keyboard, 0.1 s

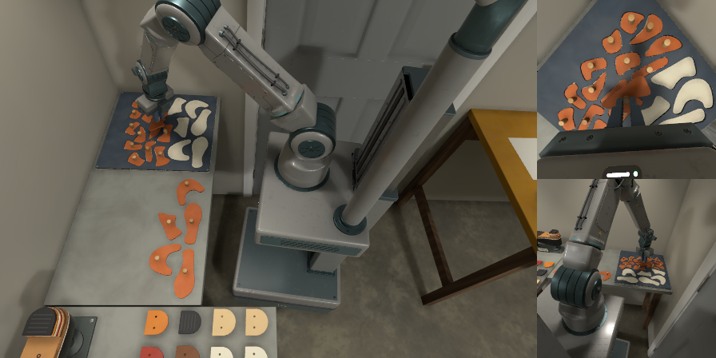R -317 818 764, -15 98 12, 62 0 79, 11. Base. Camera 1687, 7 84 54, 100 -8 0

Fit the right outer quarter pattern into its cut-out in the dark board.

> d8 w21 e1 x11
